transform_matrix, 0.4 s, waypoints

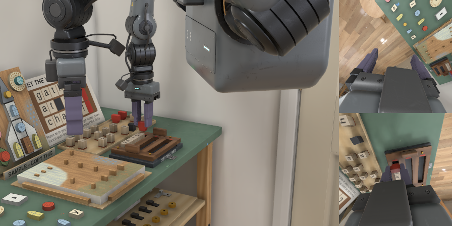R 115 -573 75, 0 0 -100, -78 63 0, 27. L 317 -46 268, 0 0 -100, 0 -100 0, 94. Base. Camera 319 927 587, -18 -94 -31, -98 19 0
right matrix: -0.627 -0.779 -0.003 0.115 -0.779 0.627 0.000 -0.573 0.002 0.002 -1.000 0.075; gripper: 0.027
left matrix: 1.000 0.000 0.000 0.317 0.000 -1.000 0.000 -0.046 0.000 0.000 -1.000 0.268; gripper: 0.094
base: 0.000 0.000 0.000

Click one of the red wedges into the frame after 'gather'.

right matrix: -0.627 -0.779 -0.003 0.115 -0.779 0.627 -0.001 -0.574 0.002 0.002 -1.000 0.068; gripper: 0.000
